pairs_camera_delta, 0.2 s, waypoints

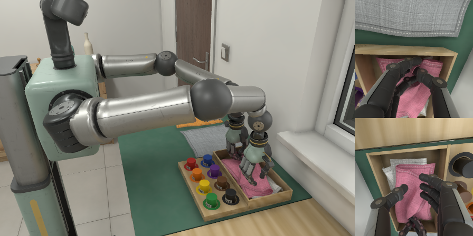R 287 211 989, 10 87 48, -96 21 -19, 24, tips 0 -22 145, 23 20 147, 0 20 147, -23 20 147. L 259 160 1171, 14 86 48, 95 -25 17, 0, tips 0 5 145, 23 7 143, 0 -11 149, -23 5 144. Base. Camera 721, -2 -89 -46

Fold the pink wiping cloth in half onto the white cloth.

R: position x=+0 y=+0 z=+0 grip=+1 thumb thumb_x=+0 thumb_y=+0 thumb_z=+0 index index_x=+0 index_y=+1 index_z=+0 middle middle_x=+0 middle_y=+0 middle_z=+0 ring ring_x=+0 ring_y=+0 ring_z=+0 | L: position x=+0 y=+0 z=+0 thumb thumb_x=+0 thumb_y=-15 thumb_z=-8 index index_x=+0 index_y=+1 index_z=-1 middle middle_x=+0 middle_y=+16 middle_z=-6 ring ring_x=+0 ring_y=+2 ring_z=-1 | base forward=+0 left=+0 turn_left=+0.0
